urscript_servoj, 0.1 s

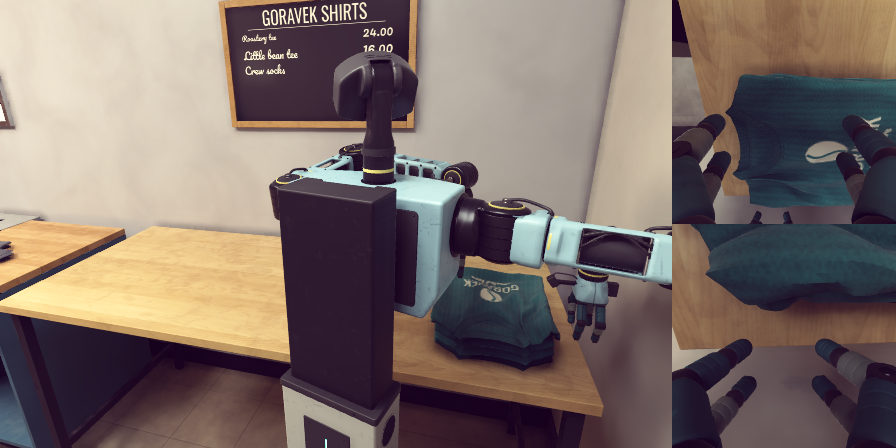R joints 85 92 -102 122 81 -75 16, 356 -390 88, 0 0 -100, 97 24 0, 52, tips 19 -34 131, 19 34 131, -19 33 131, -19 -33 131. L joints 97 2 -89 104 -83 89 116, 308 -89 211, 0 0 -100, 97 24 0, 98, tips 19 57 132, 19 -57 132, -19 -57 131, -19 57 131. Torso joints 710. Base. Camera -666 -364 668, 79 51 -34, 53 -85 -3
servoj([1.4838, 1.6115, -1.7817, 2.1207, 1.4071, -1.3159, 0.2863]) # right
rq_move(137) # right
set_thumb([0.019, -0.034, 0.131]) # right
set_index([0.019, 0.034, 0.131]) # right
set_middle([-0.019, 0.033, 0.131]) # right
set_ring([-0.019, -0.033, 0.131]) # right
servoj([1.7001, 0.0351, -1.5615, 1.8172, -1.4414, 1.5462, 2.0256]) # left
rq_move(31) # left
set_thumb([0.019, 0.057, 0.132]) # left
set_index([0.019, -0.057, 0.132]) # left
set_middle([-0.019, -0.057, 0.131]) # left
set_ring([-0.019, 0.057, 0.131]) # left
set_torso([0.710])
set_base([0.000, 0.000, 0.0000])

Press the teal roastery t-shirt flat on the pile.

servoj([1.4781, 1.6351, -1.7829, 2.1417, 1.4011, -1.3139, 0.2845]) # right
rq_move(136) # right
set_middle([-0.019, 0.034, 0.131]) # right
set_ring([-0.019, -0.034, 0.131]) # right
rq_move(32) # left
set_index([0.019, -0.058, 0.132]) # left
set_base([0.000, 0.000, 0.0001])
